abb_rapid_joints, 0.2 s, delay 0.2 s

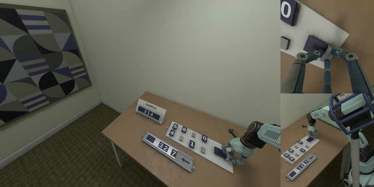R joints 2 39 77 3 53 83, 570 -16 40, 0 3 -100, 6 -100 -3, 25, tips 0 -19 147, 17 10 147, -19 11 147. Torso joints 191. Base. Camera 46 264 676, 64 50 -59, 61 -79 0
MoveAbsJ [2.3,39.1,77.2,2.7,53.3,82.8], vmax, fine, tool0;
g_MoveTo 25.0;
Set_thumb [0.0,-19.5,146.9];
Set_index [17.5,10.2,147.1];
Set_middle [-18.8,10.9,147.1];
Set_torso [190.8];
Set_base [0.0,0.0,0.0];

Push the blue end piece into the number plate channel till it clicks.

g_MoveTo 9.6;
Set_thumb [0.0,-12.3,145.1];
Set_index [7.0,3.8,144.0];
Set_middle [-10.6,5.5,144.0];
